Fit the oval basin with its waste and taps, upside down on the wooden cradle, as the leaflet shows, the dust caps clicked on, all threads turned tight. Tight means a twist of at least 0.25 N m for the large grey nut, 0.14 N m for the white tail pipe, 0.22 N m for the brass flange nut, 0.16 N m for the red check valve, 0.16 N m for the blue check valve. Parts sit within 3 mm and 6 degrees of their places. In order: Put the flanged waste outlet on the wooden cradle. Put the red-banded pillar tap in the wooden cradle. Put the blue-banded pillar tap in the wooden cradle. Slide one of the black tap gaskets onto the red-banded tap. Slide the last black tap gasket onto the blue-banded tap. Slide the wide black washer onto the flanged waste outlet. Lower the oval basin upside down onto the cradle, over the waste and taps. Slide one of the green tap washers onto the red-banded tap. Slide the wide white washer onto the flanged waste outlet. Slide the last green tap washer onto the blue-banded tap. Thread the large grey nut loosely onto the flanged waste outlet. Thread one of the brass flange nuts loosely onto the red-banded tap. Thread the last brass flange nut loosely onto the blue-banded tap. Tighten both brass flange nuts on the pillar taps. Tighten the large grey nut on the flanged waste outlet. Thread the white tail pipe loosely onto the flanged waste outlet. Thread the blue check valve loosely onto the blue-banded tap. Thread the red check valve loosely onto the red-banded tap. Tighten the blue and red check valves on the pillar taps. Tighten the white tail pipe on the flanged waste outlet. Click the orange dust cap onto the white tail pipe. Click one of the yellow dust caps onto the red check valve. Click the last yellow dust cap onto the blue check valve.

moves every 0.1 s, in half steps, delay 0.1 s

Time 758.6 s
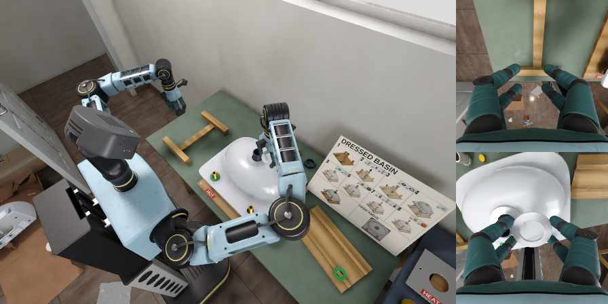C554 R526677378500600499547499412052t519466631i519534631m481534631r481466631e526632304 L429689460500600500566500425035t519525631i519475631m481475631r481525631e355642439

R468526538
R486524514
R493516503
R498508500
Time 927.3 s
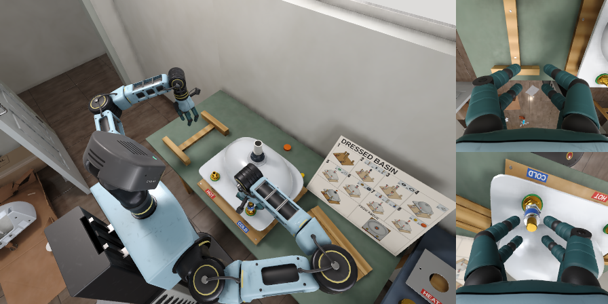C554 R512701343509599511415501553035t519474631i519525631m481524631r481476631e548642271 L445688441500600500566500425034t518525631i519475631m481475631r481524631e372646420

R579444470498452502500
R604480439496434501500
R613518408496426501500
R610538389496424501500
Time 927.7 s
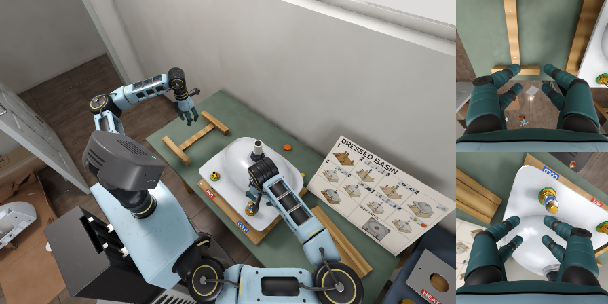C554 R525693337504599512404501527035t519474631i519525631m481524631r481476631e546644255 L445688441500600499566499425034t518525631i519475631m481475631r481524631e372646420

R598548377494426499500
R585552369494426499500
R572552361494426497500
R563554356494426497500
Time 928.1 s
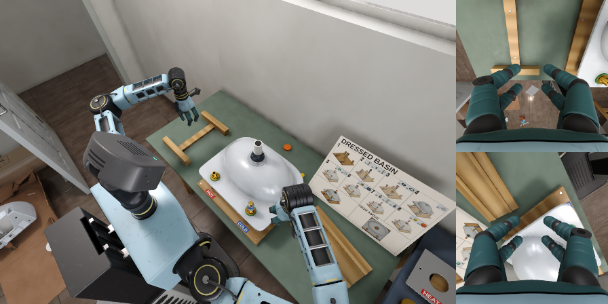C554 R541700317499599510401500485035t519474631i519525631m481524631r481476631e537651233 L445688441500600500566500425034t518525631i519475631m481475631r481524631e372646420

R551554352492422497500
R543556351492420497500
R541558350493416495500e413514422 Le502500502
R543560353495414495500e415512434
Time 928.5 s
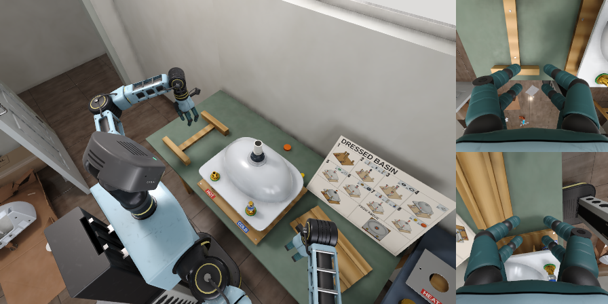C554 R550709293496600507418501443035t519474631i519525631m481524631r481476631e523653217 L445688441500600500566500425034t518525631i519475631m481475631r481524631e372646420

R554562359495414495500e429510451
R565562364495416495500e448504468
R577560368495416493500e467500481
R578558372495418493500e477500488
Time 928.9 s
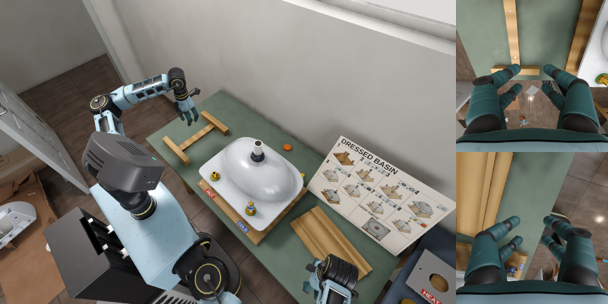C554 R560719270496600503454501411035t519474631i519525631m481524631r481476631e513654210 L445688441500600500566500425034t518525631i519475631m481475631r481524631e372646421

R572556384495424493500
R562552400497436493500
R546544426497452493500
R530534450499468496500
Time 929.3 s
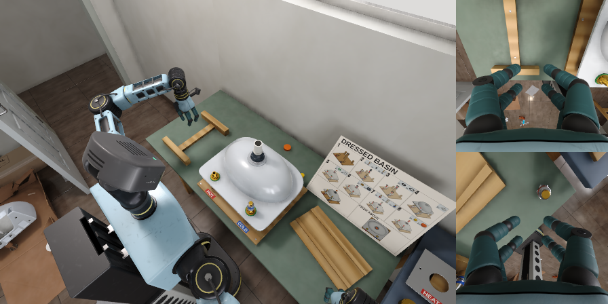C554 R572729252498600501494501400035t519474631i519525631m481524631r481476631e512654209 L445688441500600500566500425034t518525631i519475631m481475631r481524631e372646421

R516522472499482496500
R506512485498490498500
R501506492
hold
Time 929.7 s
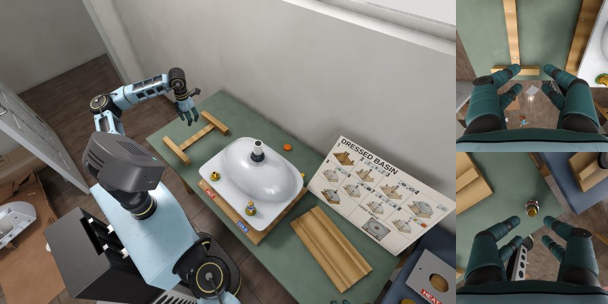C554 R575732247500600500506500400035t519474631i519525631m481524631r481476631e512654210 L445688441500600500566500425034t518525631i519475631m481475631r481524631e372646421

hold
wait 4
R498498502
hold
hold
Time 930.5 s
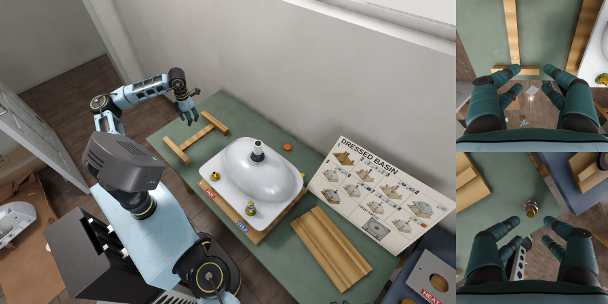C554 R575733247500600500506500400035t519474631i519525631m481524631r481476631e512654210 L445688441500600500566500425034t518525631i519475631m481475631r481524631e372646421

hold
R502516502
R505534505
R506550503
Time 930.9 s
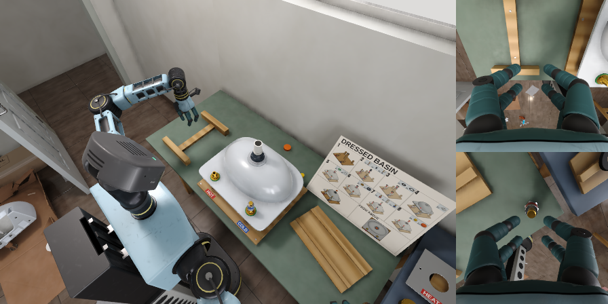C554 R575735247500600500506500400035t519474631i519525631m481524631r481476631e514654210 L445688441500600500566500425034t518525631i519475631m481475631r481524631e372646421

R502554502
R500546500
R498534500t500506500i500494500m500494500r500505500
R498518500t500504499i500496499m500496499r500503499
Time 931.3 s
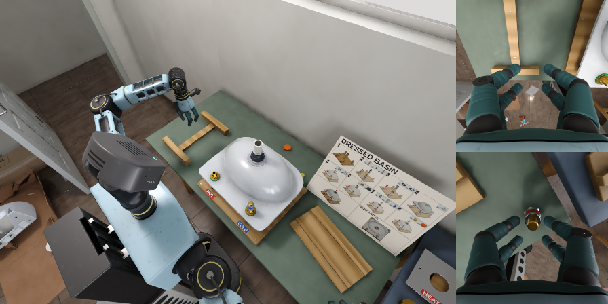C554 R576743248500600500506500400032t519476631i519524631m481524631r481476631e517654213 L445688441500600500566500425034t518525631i519475631m481475631r481524631e372646421

Rt500512496i500482494m500482494r500517495
Rt500505500i500495500m500496500r500504500
Rt500500501i500503501m500498501
Rt500497501m500501503r500499503
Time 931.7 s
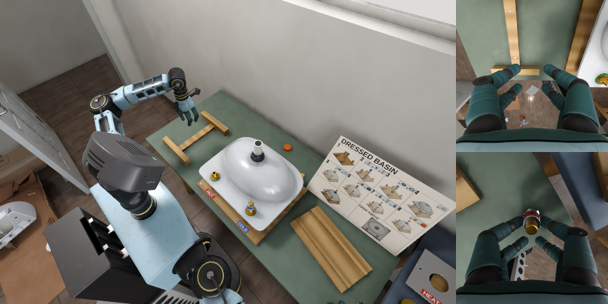C554 R576744248500600500506500400022t519481631i519519631m481515630r481484629e517654213 L445688441500600500566500425034t518525631i519475631m481475631r481524631e372646421

hold
Rt500508498i500488497m500491497r500509497
Rt500520492i500471488m500476487r500524487
Rt500499500i500501500m500501500r500500501
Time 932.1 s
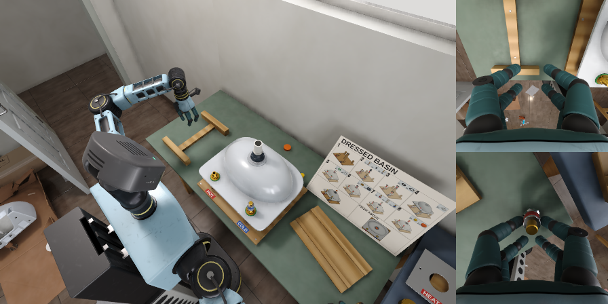C554 R576744248500600500506500400019t519482630i519518630m481507628r481492628e517654213 L445688441500600500566500425034t518525631i519475631m481475631r481524631e372646421

Rt500508497i500486495m500491497r500509497
Rt500519492i500471485m500479488r500521488
Rt500527486i500461475m500468476r500532476
Ri500463476m500471478r500530478
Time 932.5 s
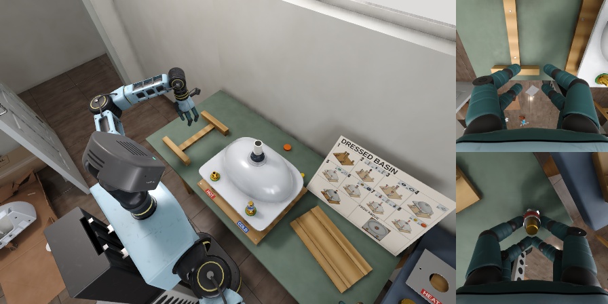C554 R576744248500600500506500400018t519483630i519517630m481504627r481494628e517654213 L445688441500600500566500425034t518525631i519475631m481475631r481524631e372646421

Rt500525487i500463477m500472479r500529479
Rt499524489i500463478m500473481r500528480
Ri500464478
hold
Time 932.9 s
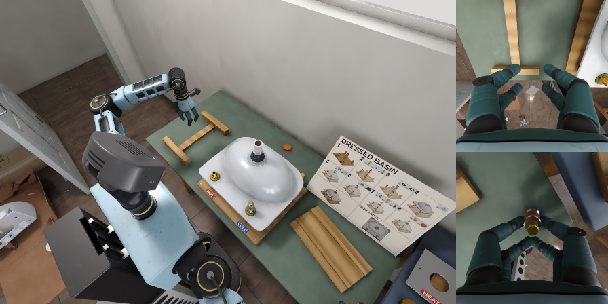C554 R576744248500600500506500400018t518483630i519517630m481504627r481495628e517654213 L445688441500600500566500425034t518525631i519475631m481475631r481524631e372646421

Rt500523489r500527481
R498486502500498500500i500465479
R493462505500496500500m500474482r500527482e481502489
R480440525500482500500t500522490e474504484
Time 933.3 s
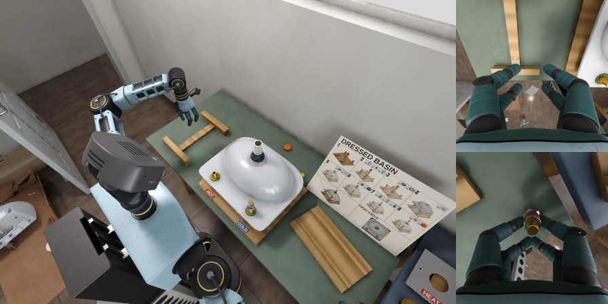C554 R576742248500600500507500400018t518483629i519517630m481504627r481494628e516654212 L445688441500600500566500425034t518525631i519475631m481475631r481524631e372646421

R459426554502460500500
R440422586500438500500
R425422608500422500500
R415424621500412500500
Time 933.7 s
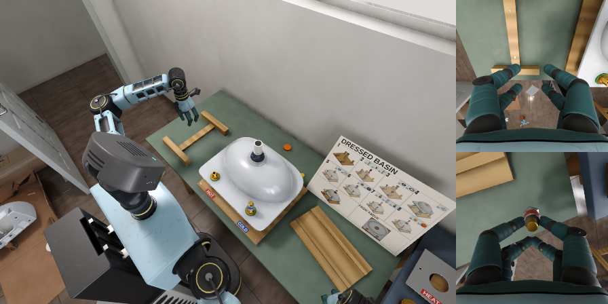C554 R568730260501600500535500406018t518483630i519517630m481504627r481495628e513654210 L445688441500600500566500425034t518525631i519475631m481475631r481524631e372646421

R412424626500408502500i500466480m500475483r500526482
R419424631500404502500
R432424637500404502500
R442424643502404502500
